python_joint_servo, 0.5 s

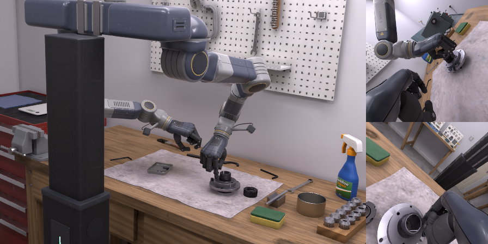R joints 7 76 -126 48 -55 86 29, 426 -112 61, 0 0 -100, -100 -9 0, 0, tips 21 44 80, 18 44 123, 6 43 74, -10 40 66, -22 39 60. L joints 57 35 -91 81 91 -38 -87, 501 40 102, 40 -32 -86, -15 90 -40, 9, tips 18 -30 106, 18 -64 108, 6 -44 74, -10 -40 66, -21 -39 60. Torso joints 789. Base. Camera -932 -956 677, 78 57 -26, 60 -80 4
right.servo_j([0.119, 1.323, -2.192, 0.838, -0.963, 1.501, 0.500])
right.gripper.move(0.000)
right.move_thumb(0.021, 0.044, 0.080)
right.move_index(0.018, 0.044, 0.123)
right.move_middle(0.006, 0.043, 0.074)
right.move_ring(-0.010, 0.040, 0.066)
right.move_little(-0.022, 0.039, 0.060)
left.servo_j([0.992, 0.605, -1.580, 1.415, 1.588, -0.659, -1.520])
left.gripper.move(0.009)
left.move_thumb(0.018, -0.030, 0.106)
left.move_index(0.018, -0.064, 0.108)
left.move_middle(0.006, -0.044, 0.074)
left.move_ring(-0.010, -0.040, 0.066)
left.move_little(-0.021, -0.039, 0.060)
torso.move(0.789)
base.move(0.000, 0.000, 0.000)

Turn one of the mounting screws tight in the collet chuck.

right.servo_j([0.530, 1.292, -2.138, 1.109, -0.828, 1.043, 1.211])
right.move_index(0.017, 0.051, 0.125)
left.servo_j([0.987, 0.610, -1.577, 1.416, 1.587, -0.659, -1.511])
left.gripper.move(0.008)
left.move_thumb(0.018, -0.031, 0.106)
left.move_index(0.018, -0.064, 0.107)
left.move_middle(0.006, -0.043, 0.074)
left.move_ring(-0.010, -0.040, 0.065)
torso.move(0.787)
